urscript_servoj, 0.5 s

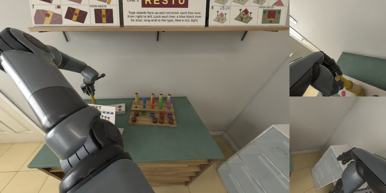R joints 74 83 -41 124 81 -89 59, 543 -204 431, 0 0 -100, 100 0 0, 96, tips 17 -13 122, 29 106 123, 6 107 125, -18 107 121. L joints 35 134 -93 80 -80 45 -101, 153 804 198, -2 1 -100, 40 -92 -2, 12, tips 18 -34 122, 25 -63 124, 6 -63 124, -14 -43 57. Torso joints 666. Base. Head 52 37. Camera 104 69 635, 49 63 -60, 79 -62 0
servoj([1.2894, 1.4420, -0.7133, 2.1633, 1.4161, -1.5462, 1.0322]) # right
rq_move(0) # right
set_thumb([0.017, -0.013, 0.122]) # right
set_index([0.029, 0.106, 0.123]) # right
set_middle([0.006, 0.107, 0.125]) # right
set_ring([-0.018, 0.107, 0.121]) # right
servoj([0.6069, 2.3321, -1.6249, 1.4000, -1.4031, 0.7826, -1.7547]) # left
rq_move(222) # left
set_thumb([0.018, -0.034, 0.122]) # left
set_index([0.025, -0.063, 0.124]) # left
set_middle([0.006, -0.063, 0.124]) # left
set_ring([-0.014, -0.043, 0.057]) # left
set_torso([0.666])
set_base([0.000, 0.000, 0.0000])
set_head([0.9076, 0.6475])

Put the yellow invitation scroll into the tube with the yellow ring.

servoj([1.2885, 1.4436, -0.7126, 2.1641, 1.4168, -1.5456, 1.0318]) # right
servoj([0.5637, 2.2317, -1.6673, 1.3797, -1.4398, 0.6943, -1.6528]) # left
rq_move(217) # left
set_thumb([0.018, -0.033, 0.122]) # left
set_index([0.025, -0.064, 0.124]) # left
set_middle([0.006, -0.064, 0.124]) # left
set_ring([-0.013, -0.043, 0.057]) # left
set_base([0.000, 0.000, -0.0003])
